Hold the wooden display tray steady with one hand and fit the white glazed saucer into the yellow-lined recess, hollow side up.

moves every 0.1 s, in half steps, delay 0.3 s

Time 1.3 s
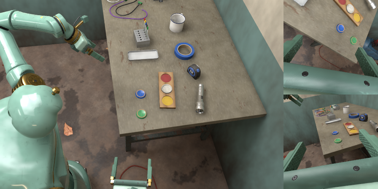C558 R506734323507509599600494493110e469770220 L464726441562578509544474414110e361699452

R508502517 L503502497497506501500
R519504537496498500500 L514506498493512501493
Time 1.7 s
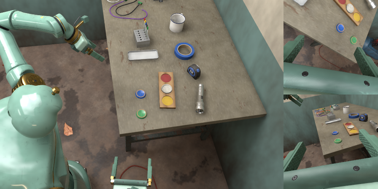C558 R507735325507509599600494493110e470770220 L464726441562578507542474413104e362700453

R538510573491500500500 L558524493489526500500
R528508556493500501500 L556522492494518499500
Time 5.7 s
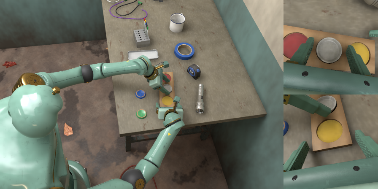C558 R549786409501563578600500499096e506752308 L549781435566575497496500400067e445764440

hold
hold
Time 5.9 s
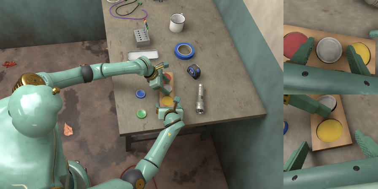C558 R549786409501563578600500499096e506752308 L549781435566575497496499400067e445764440

hold
hold
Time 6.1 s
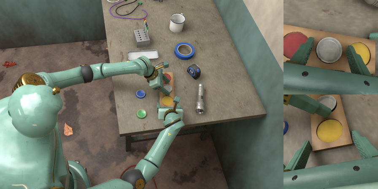C558 R549786409501563578600500499079e506752308 L549781435566575497496499400067e445764440

R500500500 L498500499
R500502500 L498502499
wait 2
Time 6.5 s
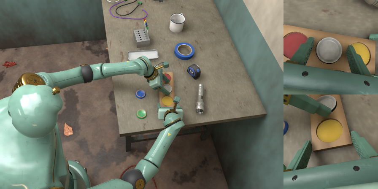C558 R549786409500563578600500500079e506752308 L549781435566575497496499400067e445764440

hold
L500502500
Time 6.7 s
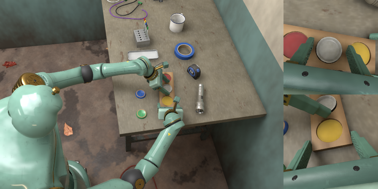C558 R549786409500563578600500500079e506751308 L549781435566575497496499400067e445764440

L500506500500500500483
hold
L500500500
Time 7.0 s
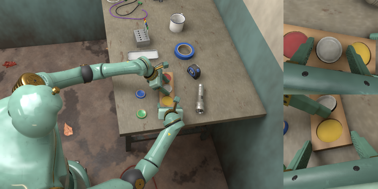C558 R549786409500563578600500500079e506751308 L549781435566575497496499400067e445764440

hold
hold
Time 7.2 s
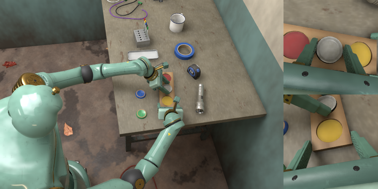C558 R549786409500563578600500500079e506751308 L549782435566575497496499400054e444764439

L500492500
L500482496
L500474476
L501476452
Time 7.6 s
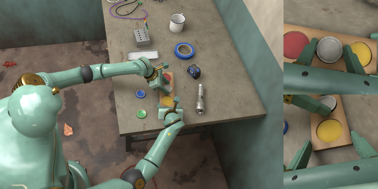C558 R549786409500563578600500500079e506752308 L549782435566575497496499400054e445764439

L501488433
L502502426
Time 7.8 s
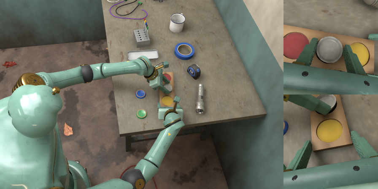C558 R549786409500563578600500500079e506752308 L549779433566575497496499400054e445763439

L501510444
L500512465
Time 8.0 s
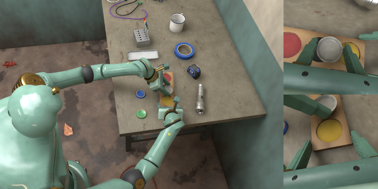C558 R549786409500563578600500500079e506751308 L549777426566575497496500400054e447764438

L500506485
hold
